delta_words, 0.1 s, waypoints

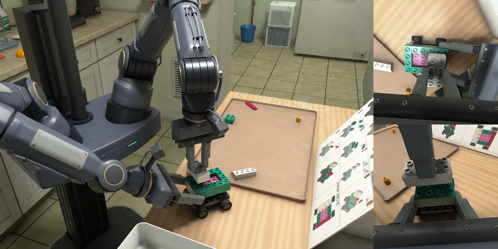R 6 552 619, 80 49 34, 39 0 -92, 63. L 20 481 632, 0 100 0, -92 0 -40, 24. Base. Camera 609, -1 51 86, 100 1 0

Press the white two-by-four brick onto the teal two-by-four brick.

R down 2 near 1 tipleft 1 close 10 L left 6 down 3 near 10 tipaway 0 close 24 B500500500
